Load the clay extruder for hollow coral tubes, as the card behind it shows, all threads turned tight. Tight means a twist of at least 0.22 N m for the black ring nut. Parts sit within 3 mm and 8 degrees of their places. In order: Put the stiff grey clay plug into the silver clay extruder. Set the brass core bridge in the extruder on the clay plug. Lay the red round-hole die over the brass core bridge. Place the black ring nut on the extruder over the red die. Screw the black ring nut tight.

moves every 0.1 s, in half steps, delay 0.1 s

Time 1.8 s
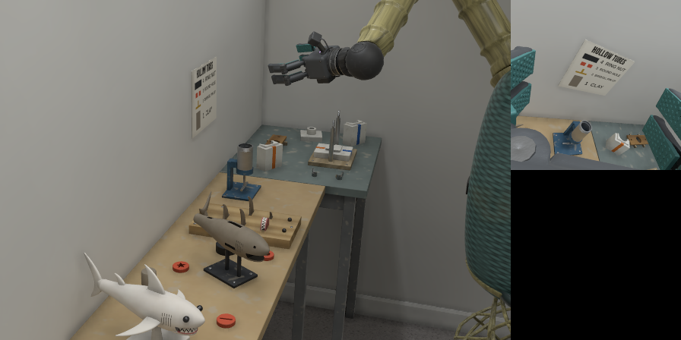C522 R520589655426519564559473576112e623518704

hold
R494506491
R483518479500500500495
R468534461498498499500
R455546445497494498495
R447556435495490497500
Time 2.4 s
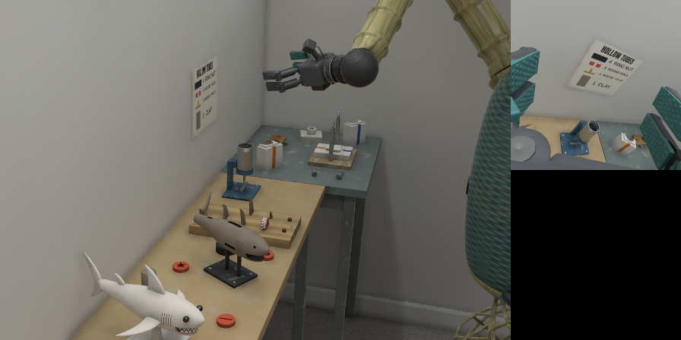C522 R515594650425520563558474577104e617519701

R445560431490484493495
R445560429487480491500
R443560427485476490495
R441560426486474488500
R442560429486474488495
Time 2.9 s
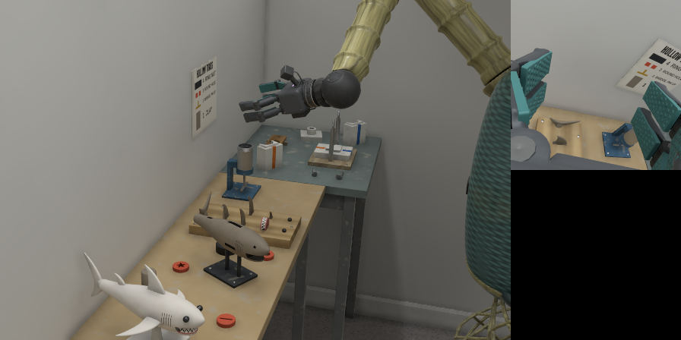C522 R500610631418532548543478588091e599529694

R445560429486474488500
R445562429486474485495
R443562430487474484500
R442562429488472485496
R442562429488472485500
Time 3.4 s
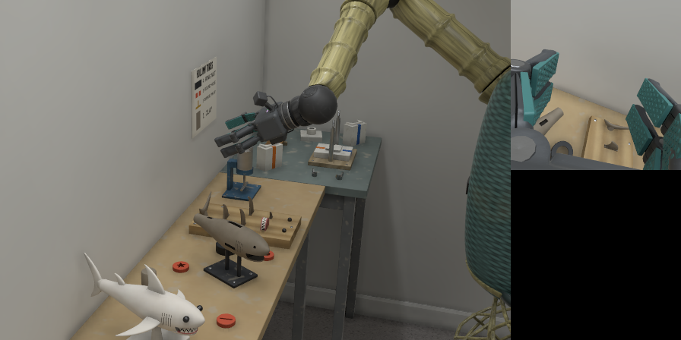C522 R483628609415548522517486597076e583544691

R443562430488474485500e458548484
R445564431490474483500
R445562431492474483500
R446564434492474483500
R444566436492474483500
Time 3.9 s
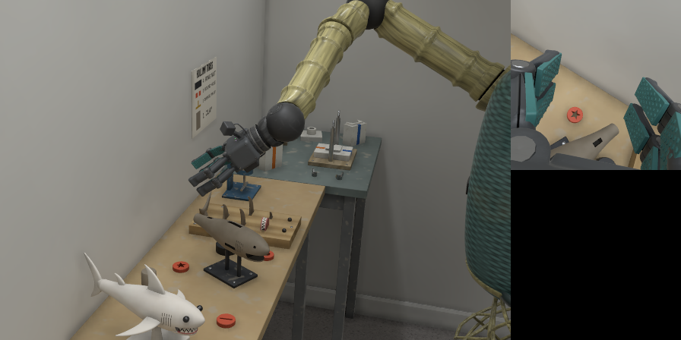C522 R468645591422562499493493600076e571558684

R443568437494474484500
R443568437496476485500
R446568444496482488500
R450568452497486491500
R459558468
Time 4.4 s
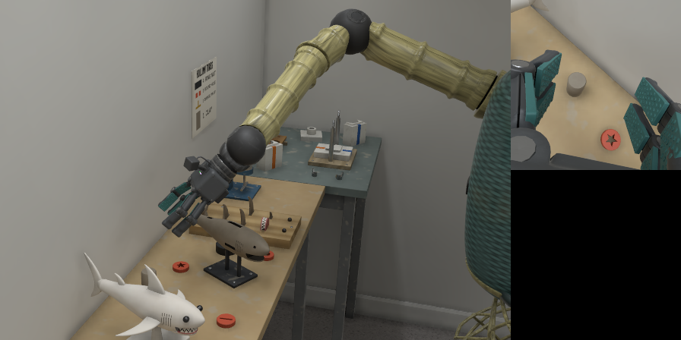C522 R454664575432572483475499597076e560573672

R471542483498496499500
R486524493
R494508498
hold
hold
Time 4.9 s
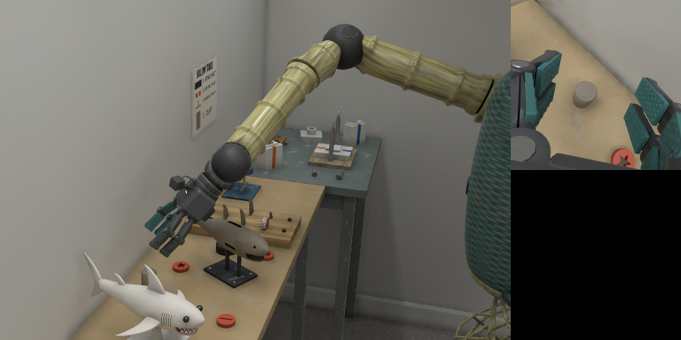C522 R450670572433572481473500596076e557578668

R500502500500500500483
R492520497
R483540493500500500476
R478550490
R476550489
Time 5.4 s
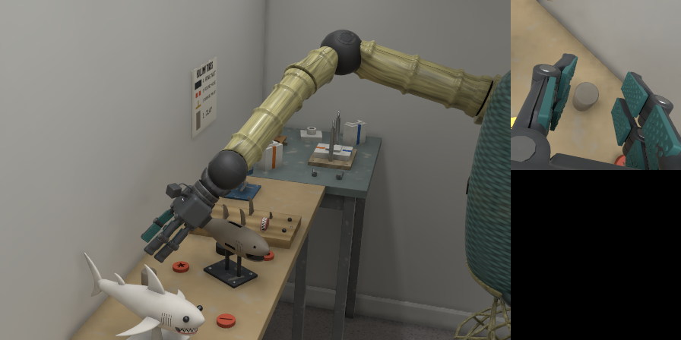C522 R447676571433572481473500596048e556582667

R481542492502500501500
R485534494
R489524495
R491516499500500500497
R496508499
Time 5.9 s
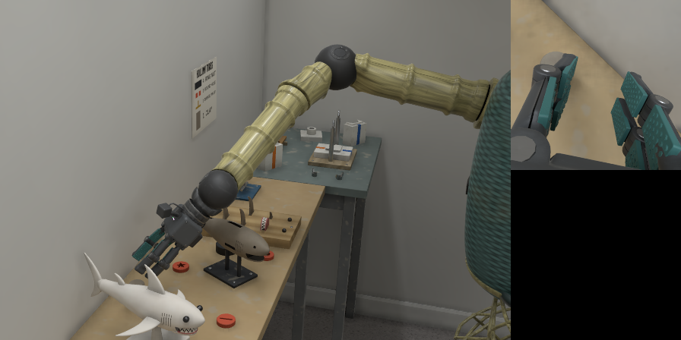C522 R443685569433572482473500596048e553590662

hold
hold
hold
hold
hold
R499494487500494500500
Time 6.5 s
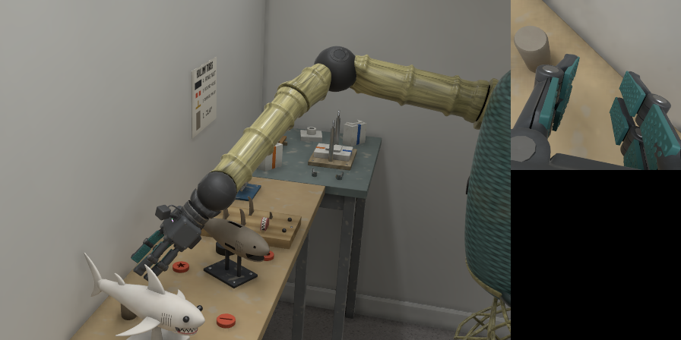C522 R443686569433572482473500596045e552591661

R495490475500488500500
R494486469500478500500
R496484471500470500500
R497482472500464500500
R499480473500464500500
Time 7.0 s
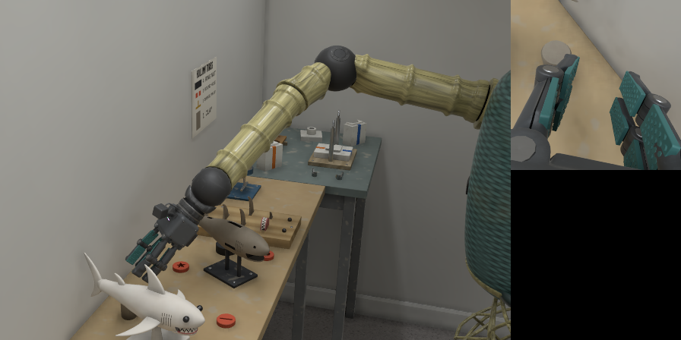C522 R441682562439572468453499588045e552591660

R497480472500462500500
R496482471500462500500
R493486471500462500500
R491494470500462500500
R490506469500466500500
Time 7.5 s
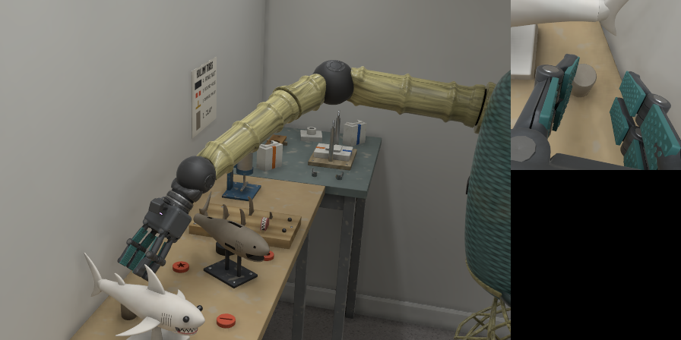C522 R440678554454572449426500567045e551606664

R488518468500474500500
R485528468499484502500
R482532473
R487528479
R492518487
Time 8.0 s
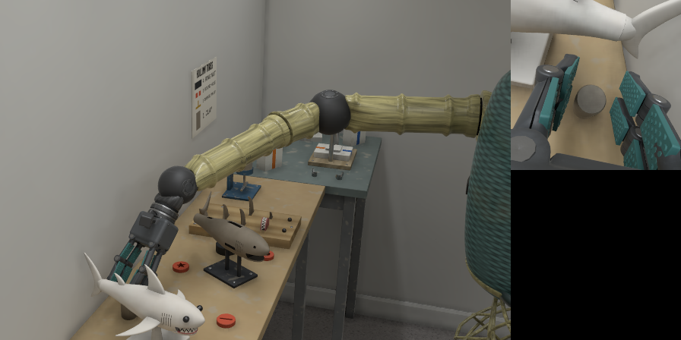C522 R436684547461572443418500557045e550619657

R497508493
hold
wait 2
R500498500
R499498502500500500485
hold
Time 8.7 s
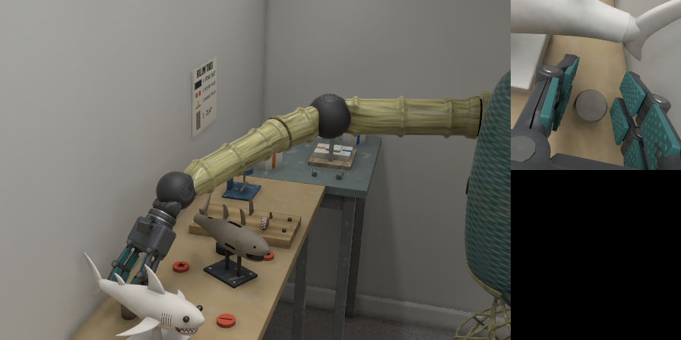C522 R436686546460572443418500557045e549621655

hold
hold
R502498501
R506490506500500500495
R510480514
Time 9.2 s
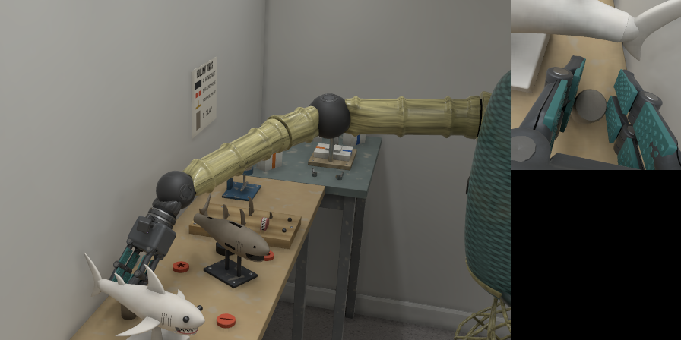C522 R436685547460572443418500557033e549620656

R516468523
R522460535501502498500
R527448550501504498500
R532442563498506499500
R534438574498512499500e527422578
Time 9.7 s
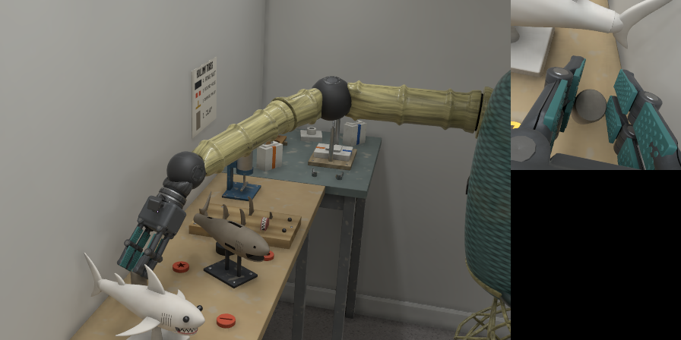C522 R441675556459572444419499559033e551612666

R536438582500516500500
R537440588500522500500
R536446592500526500500
R534450596501528498500
R535454598501528498500
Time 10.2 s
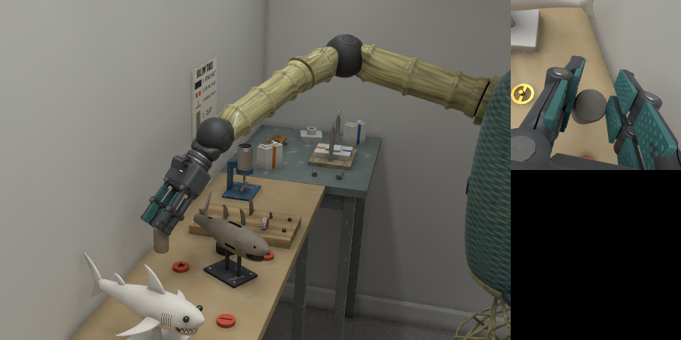C522 R450660579448571453432499573033e561588686

R536458600501530498500
R536464600500530500500
R536466600500530500500
R537470602501530498500
R537474602501530498500
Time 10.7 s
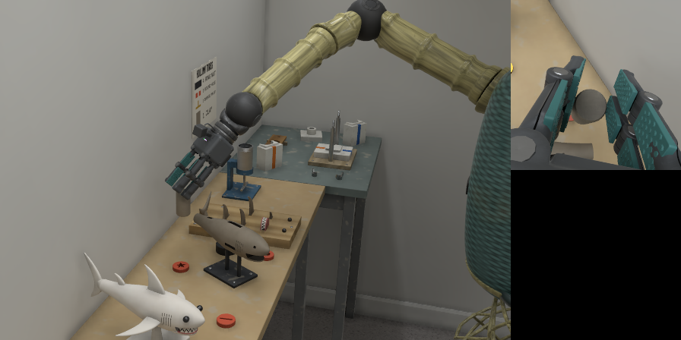C522 R460650606438571468454500589033e576565699

R537476602500530500500
R539478603500528500500
R540480605501530498500
R541484603501530498500
R541486603500530500500
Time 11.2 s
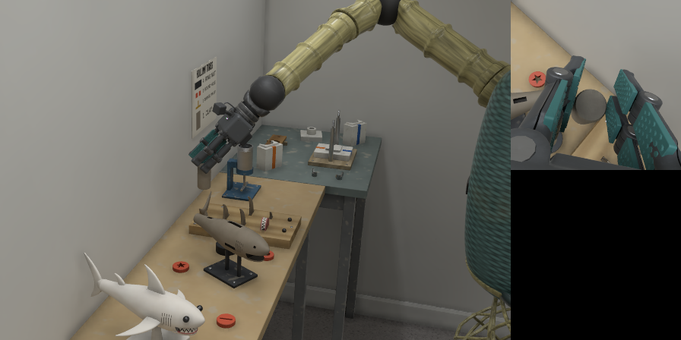C522 R470644633432572486480500598033e591556713

R543488604500530500500
R546490604500530500500
R545492601501530498500
R547494602501530498500
R548494600500530500500
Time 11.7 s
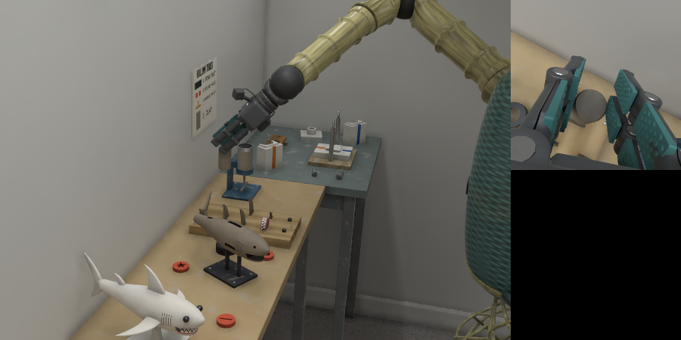C522 R482642661431572504506500600033e607553726

R551496600500530500500
R550498601501530498500
R550500601501528498500
R551502600501524498500
R551502600502520501500
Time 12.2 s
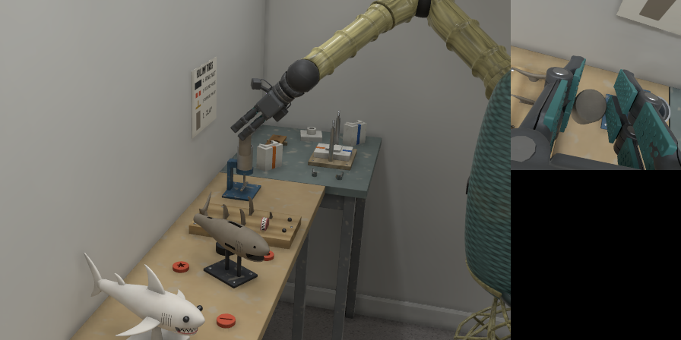C522 R497641690434572523533500594033e627553739

R546502596502516501500
R539504589501510498500
R523502569501506498500e547518527
R510500546
R503500521
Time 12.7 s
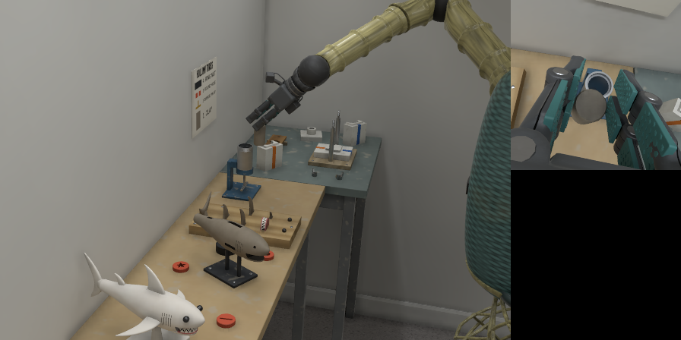C522 R505642710436572529541500591033e640557746

hold
hold
hold
hold
R491500506
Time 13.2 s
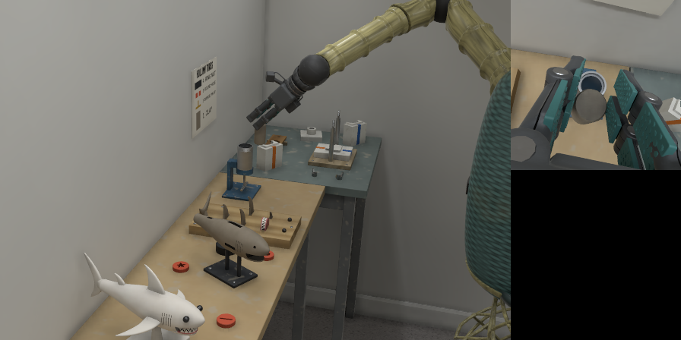C522 R505642712437572529541499591033e641558747

R477500513
R465500520
R461502522500500500500
R467506521
R475510515
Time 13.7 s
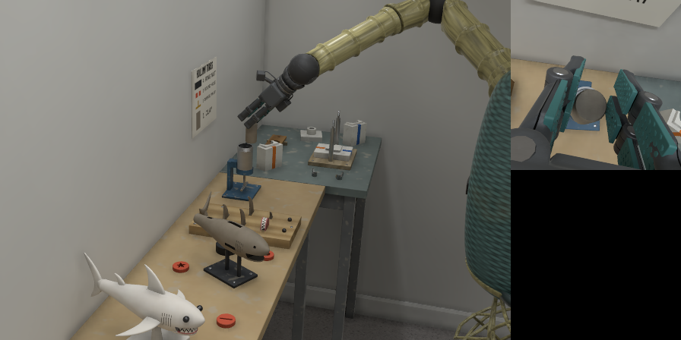C522 R498643716437572529541500591033e637558746

R483516508
R491518503
R497520501
R500522500
R500526500
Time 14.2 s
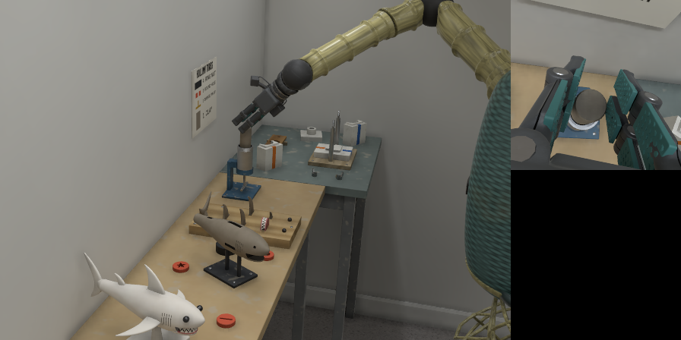C522 R494648718437572529541499591033e633561746

R501530498
R501532498
R501532498
R498526499
R498518499
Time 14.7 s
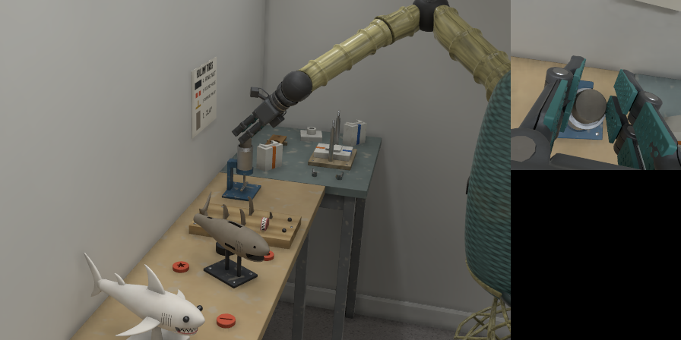C522 R494656718437572529541500591033e631565746

R501510498
hold
hold
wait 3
R499496497
hold
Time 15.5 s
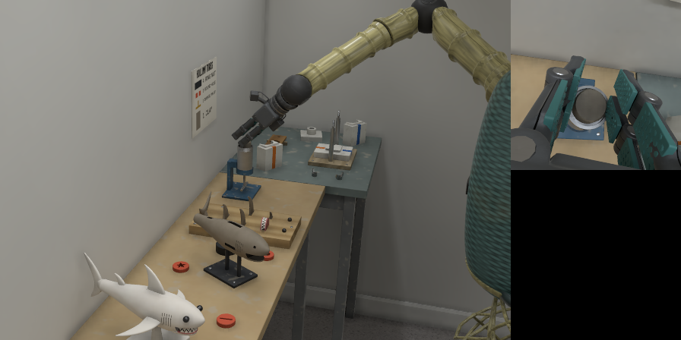C522 R494658718437572529541500591033e630566747

hold
hold
R500500500500500500512
hold
hold
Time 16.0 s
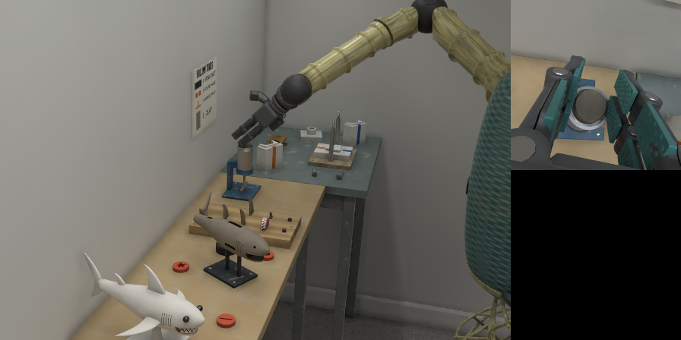C522 R494658718437572529541500591046e630566747

hold
hold
hold
R501490498
R499480494
R492472473
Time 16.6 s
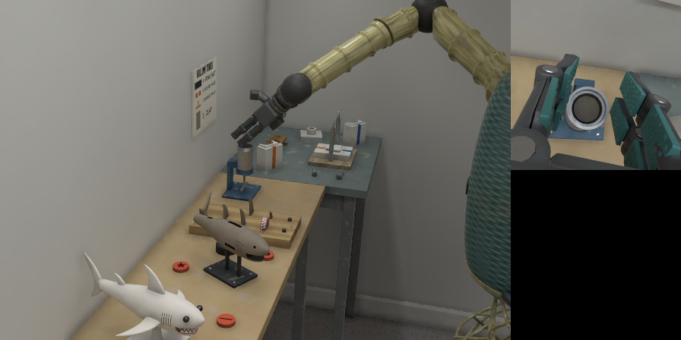C522 R494656718437572529541500591045e631565746

R484470448500500500503
R475474423500498500500
R471480403500494500500
R471486393500490500500
R474492396500488500500
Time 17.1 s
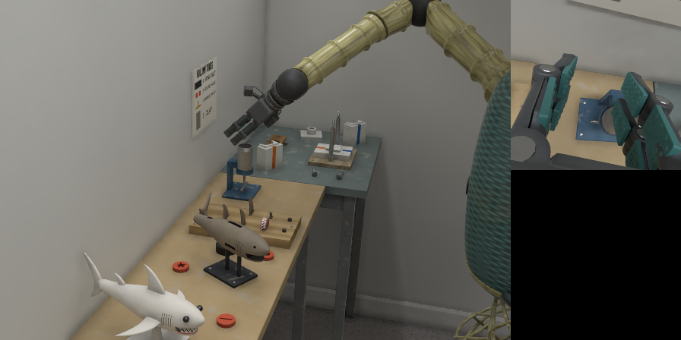C522 R489651700436572527539500592048e623560740

R475496394500486500500
R476498392500484500500
R479500392500482500503
R481502393500482500500
R482504391500482500500
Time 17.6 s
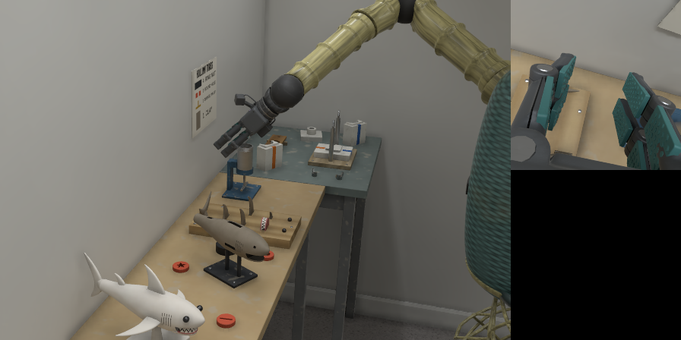C522 R483650671433572518525499597051e608557729

R482504391500482500500
R484506392500482500500
R486508392498482499500
R489510391497480501503
R489510391499480502500
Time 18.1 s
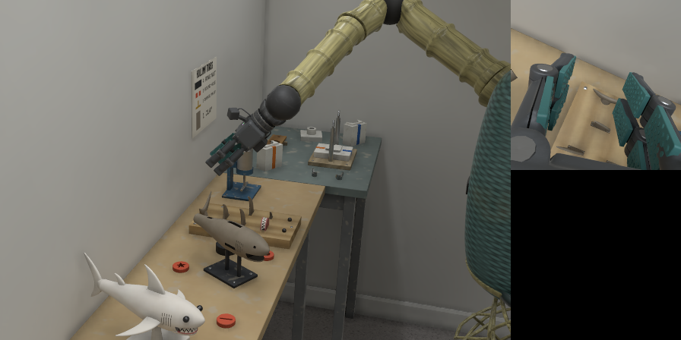C522 R479652642431572507509500600051e595556717

R490510394500482500500
R491512392500482500500
R492516391500482500500
R495516390500482500500
R495518393499482502500
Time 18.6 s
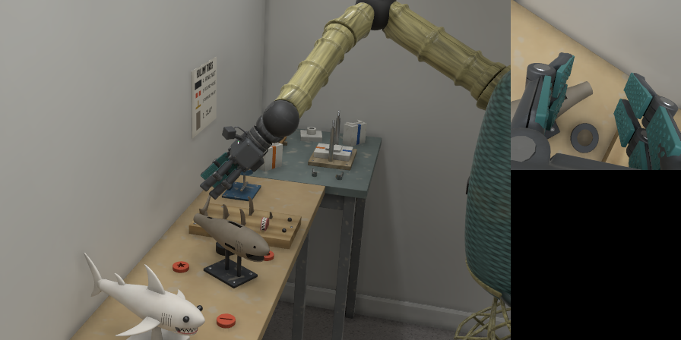C522 R476655613431572495492499600054e582558703

R495520393499482502500
R497522394498482499500
R497524394500482500500
R499528395500482500500
R500532396500482500500
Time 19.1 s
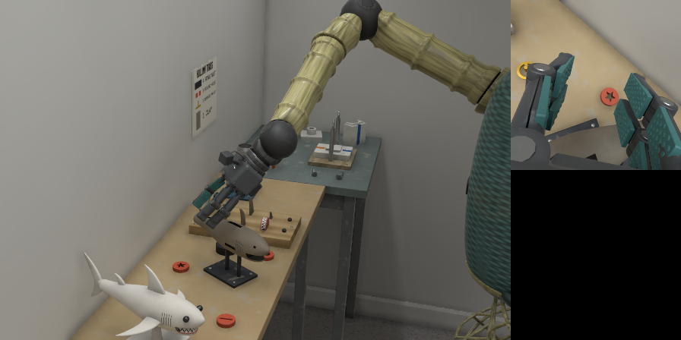C522 R476662581433572483475500597054e568564683

R499538398499484502500
R499544402499486502500
R495554415500492500500
R493556432500494500500
R494552455
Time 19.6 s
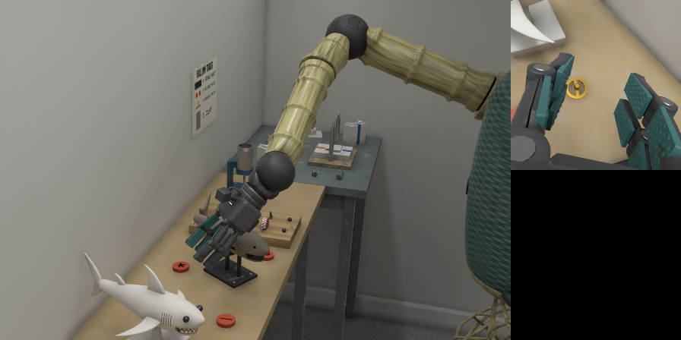C522 R475673559435572476465500594054e559572670

R493538481
R494520494
hold
hold
hold
hold
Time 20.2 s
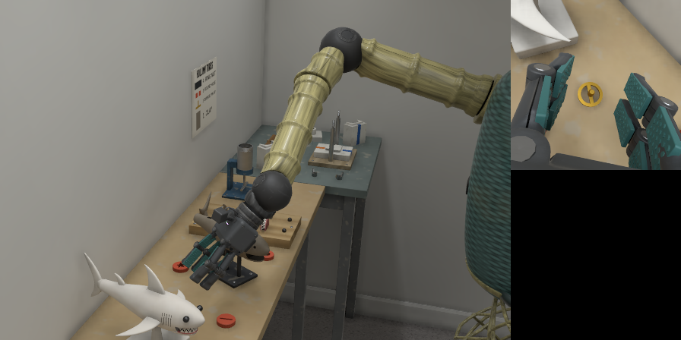C522 R474680554435572475464500593054e556580664

hold
R501500503
hold
hold
hold
R489520498500500500483
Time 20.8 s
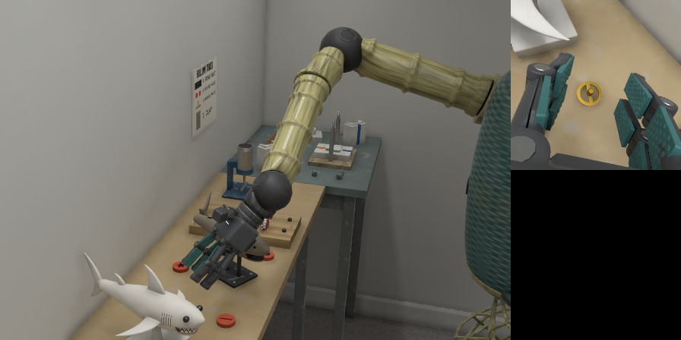C522 R474680555435572475464500593054e556580664

R478542497500500500470
R472554495
R473552494500500500479
R477544494
R482536495
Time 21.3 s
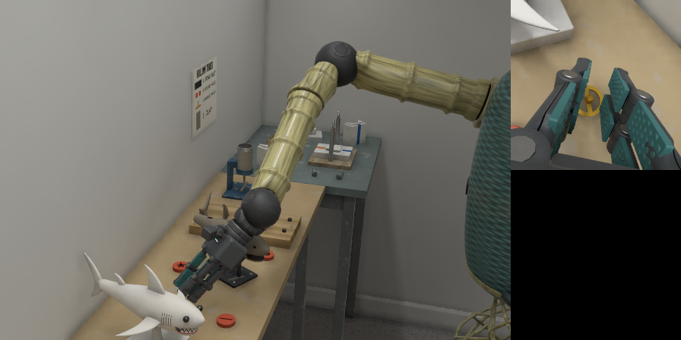C522 R467692554435572475464500593022e552590660

R489526495
R493518496
R497506498
hold
hold
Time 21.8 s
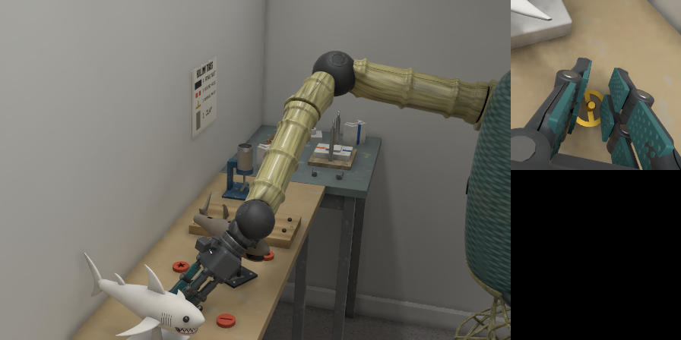C522 R465696553435572475464500593022e551594659

hold
R500500500500500500478
hold
hold
hold
hold
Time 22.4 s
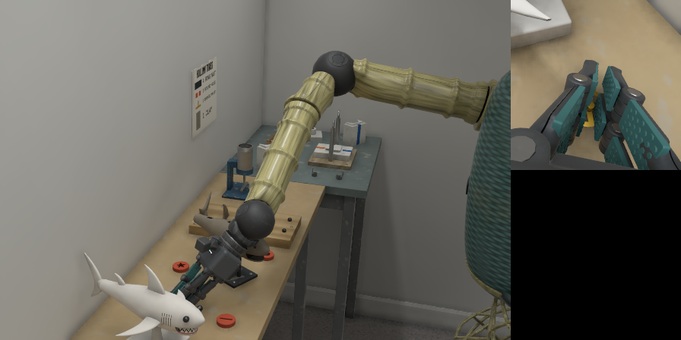C522 R465696553435572475464500593008e551594659

hold
R500494500
R500484500
R499466504
R500450510
R501436520500502500500
R503426531500504500500
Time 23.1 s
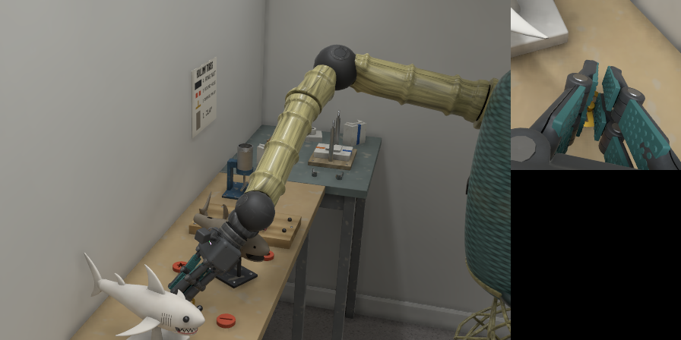C522 R465688554435572475464500593008e553586661

R502420550500506500500
R504422568500510500500e532432549
R506430584500514500500
R508438592500516500500
R511448594498516499500
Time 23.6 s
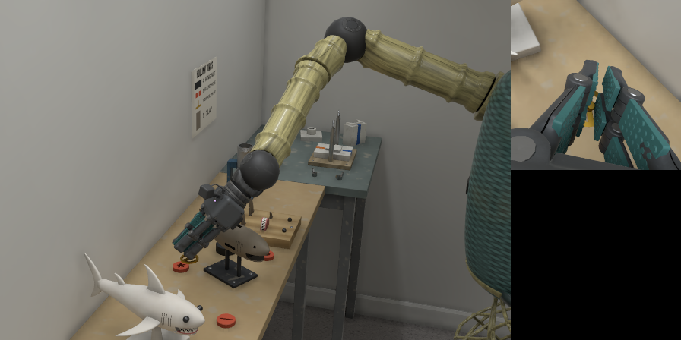C522 R466670569433572480472500596008e560573671

R515456599500518500500
R517462603501518498500
R519468604501518498500
R520472606500518500500
R522476607500518500500
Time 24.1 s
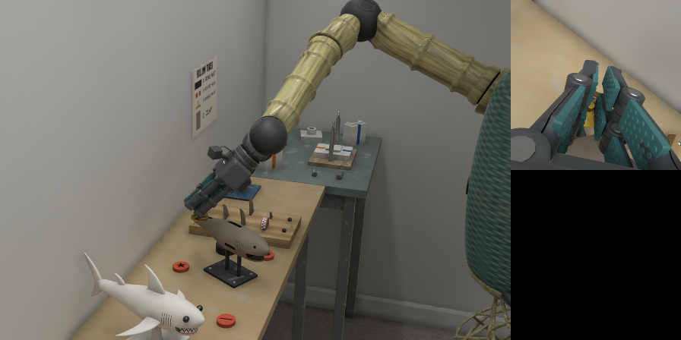C522 R470658598431572492488500599008e574562693

R524480608501520498500
R526482607501520498500
R529484607500518500500
R531486608500518500500
R531490608501518498500
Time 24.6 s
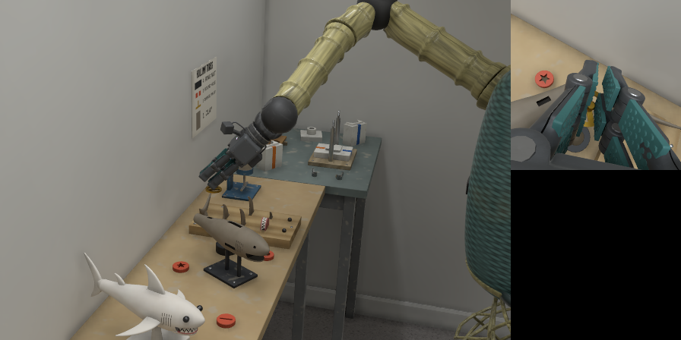C522 R477652627430572503505500600008e588557710

R533492605501518498500
R534494603500518500500
R536494604500518500500
R536496604501518498500
R536496604501520498500
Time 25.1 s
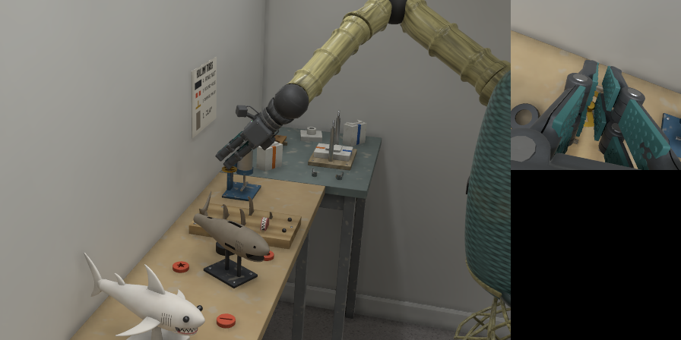C522 R485651653432572513520501598008e600556723

R537496602500520500500
R540498602500518500500
R541500603501516498500
R540502605501514498500
R538502598500510500500
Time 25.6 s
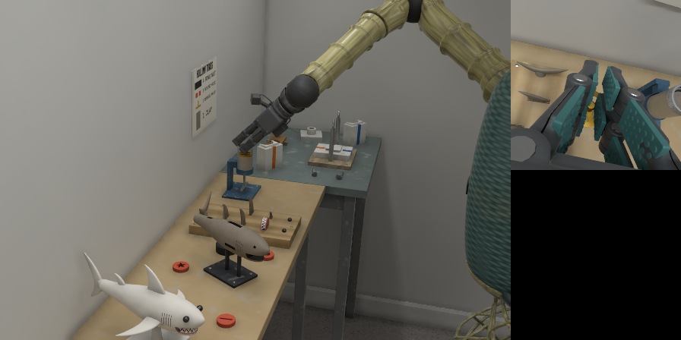C522 R497650684436572525537500593008e621557738

R534502596502508501500
R525500580
R514500558501504498500
R505500532
R499500512
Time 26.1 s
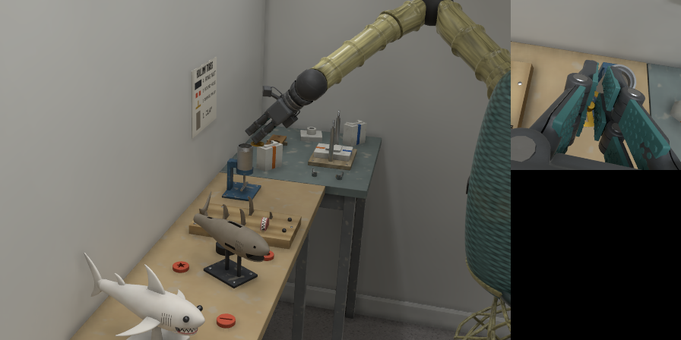C522 R503651704437572528541500591008e633560745

hold
hold
hold
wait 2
R501500496
hold
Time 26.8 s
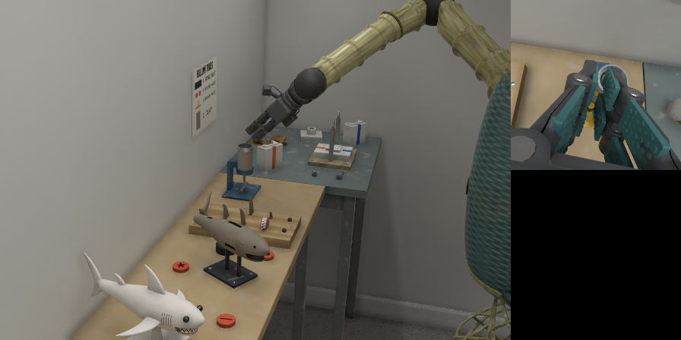C522 R503651706437572529542500591008e634560745

hold
hold
R493498510498500499500
R484500520496500495500
R475504534497498491500
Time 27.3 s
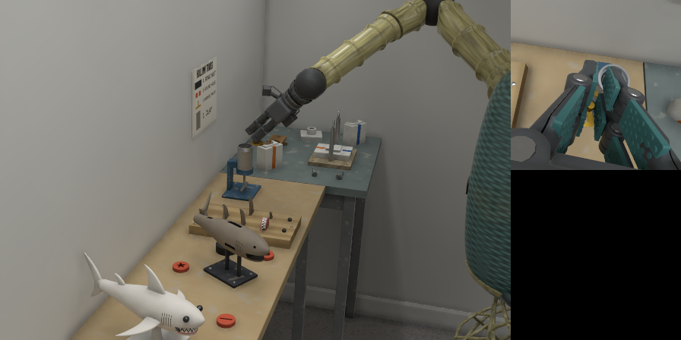C522 R503651706438573529542500591008e634560745

R470510540496498488500
R471514539495500489500
R475516534495500489500
R482516524497500493500
R487514515
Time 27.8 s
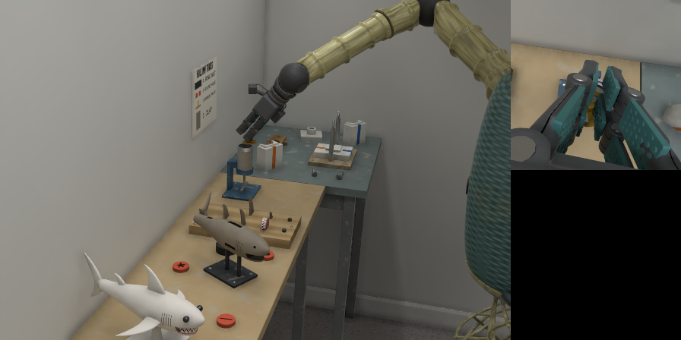C522 R496654716445580525541500591008e630561744

R493510507500500500500
R496508502
R497506501
R497504501
R497502501
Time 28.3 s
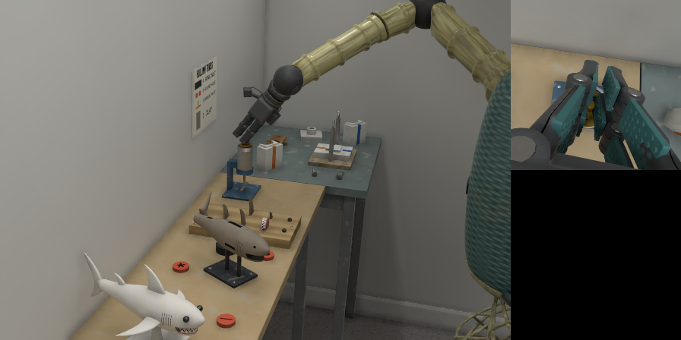C522 R493657718446580524541500591008e627562744

R497502501
R498504499501500503500
R501504498504500508500
R504504498509502516500
R507506497508500520500
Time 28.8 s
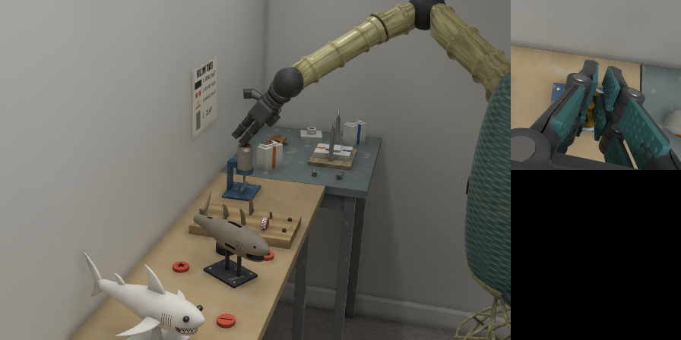C522 R493658718443578526541500591008e628564745

R505504496505500513500
hold
hold
hold
R501500498500500500510
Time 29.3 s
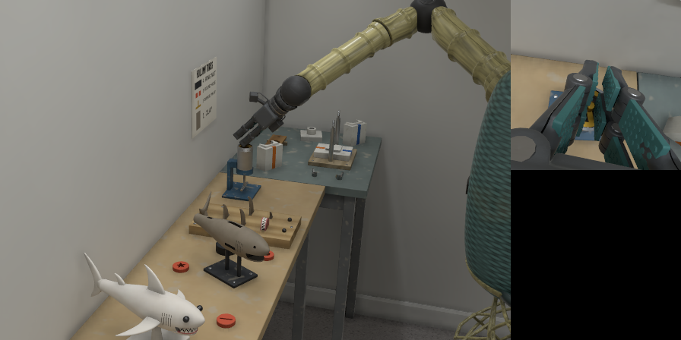C522 R494659718437572529542500591008e629566746

R501500498500500500506
hold
R498498499500500500495
hold
hold
